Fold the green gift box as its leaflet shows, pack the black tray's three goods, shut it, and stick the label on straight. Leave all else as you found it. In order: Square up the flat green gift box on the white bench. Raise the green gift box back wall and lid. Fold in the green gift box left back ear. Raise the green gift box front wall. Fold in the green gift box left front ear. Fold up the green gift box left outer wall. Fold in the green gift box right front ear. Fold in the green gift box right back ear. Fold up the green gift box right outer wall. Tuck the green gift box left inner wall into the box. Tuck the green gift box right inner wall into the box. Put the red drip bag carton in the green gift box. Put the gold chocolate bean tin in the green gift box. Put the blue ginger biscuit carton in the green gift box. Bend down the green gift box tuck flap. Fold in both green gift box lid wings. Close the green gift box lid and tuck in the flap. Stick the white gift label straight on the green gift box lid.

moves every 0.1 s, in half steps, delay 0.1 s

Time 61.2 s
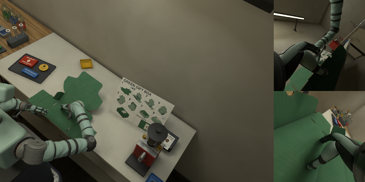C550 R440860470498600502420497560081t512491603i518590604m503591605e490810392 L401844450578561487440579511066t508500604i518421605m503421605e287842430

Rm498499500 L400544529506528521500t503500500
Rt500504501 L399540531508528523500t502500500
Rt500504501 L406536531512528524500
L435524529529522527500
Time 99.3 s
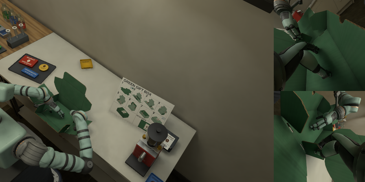C550 R460847455531584544418501557000t514535604i517544604m504544605e487827358 L424860464504600499407504536081t513507603i518410604m504417606e331828484

R487516481527502481500 Lm498491500
R493514489515500492500 Lt503500500m498490500
R497512497505500497500 Lm498488500
R500512500 L500508500m497488499
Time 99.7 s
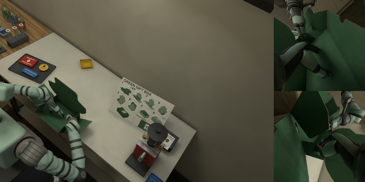C550 R458849453539574555418500557000t513535604i517544604m504544605e481833350 L424860464504600500407503536081t513506602i518410604m504416606e331828484

R500514500 L500490500m497487499
R500514500 L504484499t499503501m498490498
Lt498504501m501502499
L499494498m502506500
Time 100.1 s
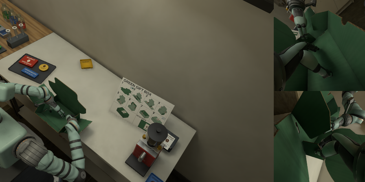C550 R458849453539573555418500557000t512535604i517544604m504544605e481833350 L424858464501600500406501535081t514509603i518410604m501404605e332827486

R500514500 Lt498501500m502507500
Lt499500500
hold
L495492503t500497501i500508501m500504500
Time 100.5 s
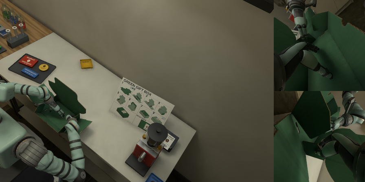C550 R458849453539573556418500557000t512535604i517544604m504544605e481833350 L424858464501600500406501535081t513511603i518410604m503410605e332827486

L483470509t500491501i500514501m500510500
L467446520t500488501i500515501m500513501
L454426530501500498500t500488500i500513500m500513500
L447416539503502497500t499489500i500513500m500512500
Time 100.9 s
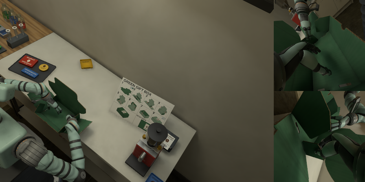C550 R458849453539573556418500557000t512535604i517544604m504544605e481833350 L417848468502600500406502535062t513499605i518427605m503423605e326820491

L443418552509506490500t499488500i500510500m500512500
L443426565514510481500t500489500i500505500m500510500e421460506
L446438578521512473500t500496500i500503500m500505500e414478487
L450450583526514470500t500497500i500501500m500503500e419486478
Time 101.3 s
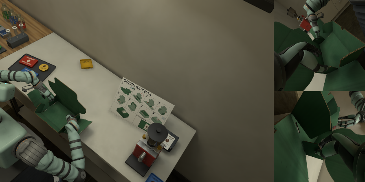C550 R458849453539573556418500557000t512535604i517544604m504544605e481833350 L406832482516598510410510542040t513487605i518436605m503435605e309810492

L464460581522512473500t500499500i500501500m500501500e442492479
L479468573516508482500t501489498i500508499m500504499
L493476558509504490500t500498500i500501500m500501500
L502484542506502495500i500499500
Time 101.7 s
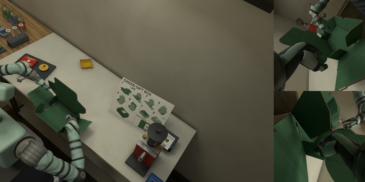C550 R458849453539573556418500557000t512535604i517544604m504544605e481833350 L400825497531593520415518549031t513483604i518440605m503437605e301809490

L509492526
L512496516
L511498512
L503500497
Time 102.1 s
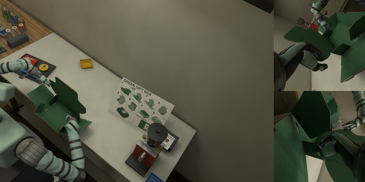C550 R458849453539573556418500557000t512535604i517544604m504544605e481833350 L402824503532592521415518550035t513485605i518437605m503437605e303808491

L487502465
L482504432496500501500
L498508408485504502500
L520512395473506500500e516528494
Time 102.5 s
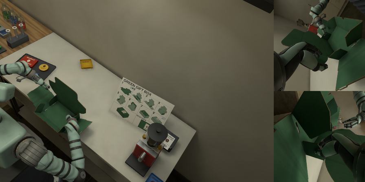C550 R458849453539573555418500557000t512535604i517544604m504544605e481833350 L400825490532593516416520550035t513485605i518437605m503437605e299809489

L541512397467508499500e540540497
L551514398463508497500e550548494
L547514397462504489500e539566474
L531518396462496474500
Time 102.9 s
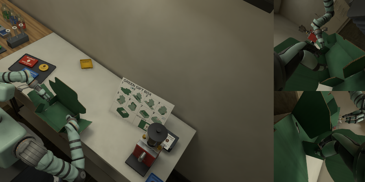C550 R458849453539573555418500557000t512535604i517544604m504544605e481833350 L409828470534594494418533547035t513485605i518437605m503437605e306816488

L506522402466486459500
L485522410474476448500
L474522417477470443500e424588290
L478530427480470446500
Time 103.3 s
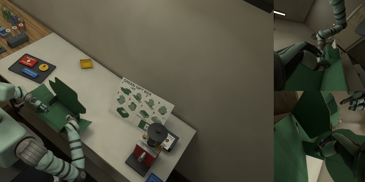C550 R458849453539573556418500557000t512535604i517544604m504544605e481833350 L409833446569570480434571523035t513485605i518437605m503437605e297842452

L491556445485474458500
L504576466489482474500e491514376
L512574487495490488500e516516417
L520550497501500498500
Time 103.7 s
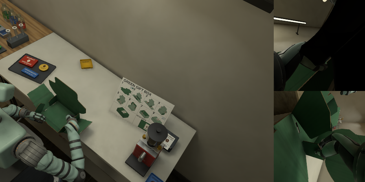C550 R458849453539573556418500557000t512535604i517544604m504544605e481833350 L409846438585551486449586507035t513485605i518437605m503437605e293846423

L532508503503510505500
L541476508503516509500
L541468518503520511500
L535470523503520511500
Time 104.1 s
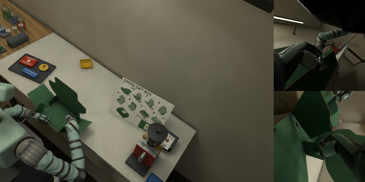C550 R458849453539573556418500557000t512535604i517544604m504544605e481833350 L417845439580556478446583514036t513485605i518437605m503437605e300848440

L531478524503518509500
L525486520503514505500t500499500
L517490513501508502500
R502514499500500500500 Lt499498499
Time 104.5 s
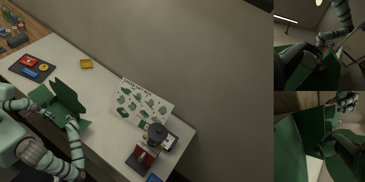C550 R458849453539573556418500557000t512535604i517544604m504544605e481833350 L422842443575560472444580521037t513486605i518437605m503437605e306846452

R502516499508500494500
R501516498514500487500 L502498501t499497499
R501516496519500485500
R501518496522500483500 Lt498497500
